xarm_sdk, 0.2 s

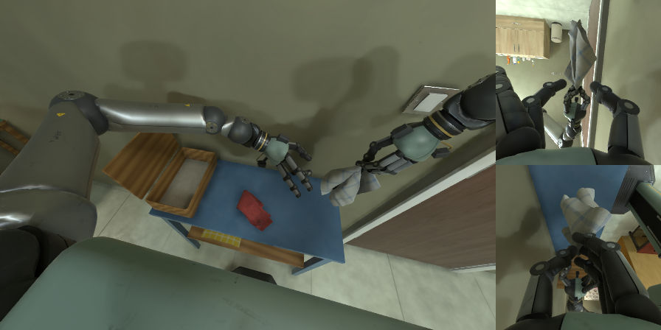R 486 -243 364, 0 39 -92, -99 -12 -5, 0, tips 0 -10 145, 23 0 146, 0 7 148, -23 -2 146. L 482 -87 326, 0 -91 -41, 100 0 0, 36, tips 0 28 145, 23 -103 129, 0 -26 147, -23 -101 131. Base. Camera 129 17 728, 60 14 -79, 23 -97 0
right.set_servo_cartesian([485.7, -243.2, 364.1, -176.8, 22.6, -81.7])
right.set_gripper_position(0)
right.move_thumb(0.0, -10.1, 145.1)
right.move_index(23.0, -0.2, 145.8)
right.move_middle(0.0, 6.5, 148.2)
right.move_ring(-23.0, -1.8, 145.6)
left.set_servo_cartesian([482.4, -87.3, 325.6, 179.8, 66.0, 90.0])
left.set_gripper_position(245)
left.move_thumb(0.0, 27.6, 144.8)
left.move_index(23.0, -102.6, 129.2)
left.move_middle(0.0, -26.4, 146.9)
left.move_ring(-23.0, -101.1, 130.6)
base.move(0.0, 0.0, 0.0)

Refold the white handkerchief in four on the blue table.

right.set_servo_cartesian([483.3, -242.2, 365.0, -174.6, 19.7, -73.9])
right.move_thumb(0.0, -7.7, 143.8)
right.move_index(23.0, -0.5, 145.7)
right.move_middle(0.0, 1.3, 146.1)
right.move_ring(-23.0, -1.7, 145.6)
left.set_servo_cartesian([479.3, -83.0, 311.8, 179.9, 65.9, 90.1])
left.set_gripper_position(247)
left.move_thumb(0.0, 27.2, 144.7)
left.move_index(23.0, -102.9, 129.4)
left.move_middle(0.0, -25.9, 146.9)
left.move_ring(-23.0, -102.8, 128.9)
base.move(-0.1, 0.2, 0.0)
